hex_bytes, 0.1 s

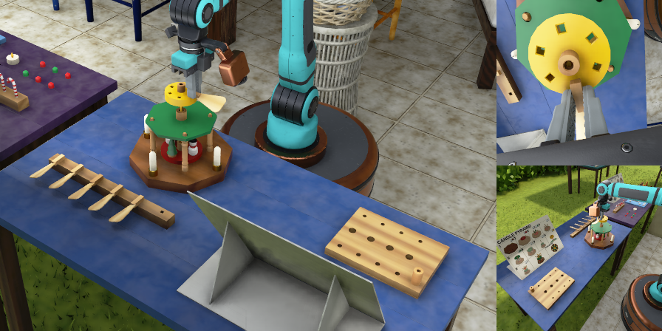R -90 989 1540, 3 100 -2, 57 0 82, 11. Camera 1230, 3 62 78, 100 -5 0

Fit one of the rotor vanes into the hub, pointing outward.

8078008048137F67FFCCB
